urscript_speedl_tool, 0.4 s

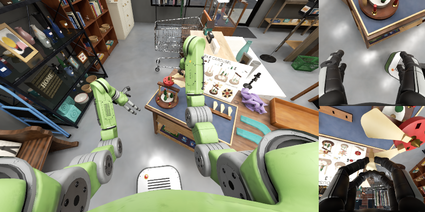R 172 453 594, 8 88 48, -98 0 18, 7, tips 18 -11 147, 18 11 147, -18 6 145, -18 -5 145. L -193 608 437, 39 89 23, 56 -3 -83, 126, tips 18 74 147, 18 -74 147, -18 -74 147, -18 74 147. Base. Camera 735, 0 82 57, 100 0 0

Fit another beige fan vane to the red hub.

speedl(in_tool([-0.031, 0.196, -0.032, -0.13, -0.02, -0.21]), a=5) # right
rq_move(255) # right
set_thumb([0.000, 0.000, 0.000]) # right
set_index([0.000, 0.000, 0.000]) # right
set_middle([0.000, 0.000, 0.000]) # right
set_ring([0.000, 0.000, 0.000]) # right
speedl(in_tool([-0.001, 0.000, 0.000, 0.00, 0.00, 0.00]), a=5) # left
rq_move(0) # left
set_thumb([0.000, 0.000, 0.000]) # left
set_index([0.000, 0.000, 0.000]) # left
set_middle([0.000, 0.000, 0.000]) # left
set_ring([0.000, 0.000, 0.000]) # left
set_base([0.000, 0.000, 0.000])
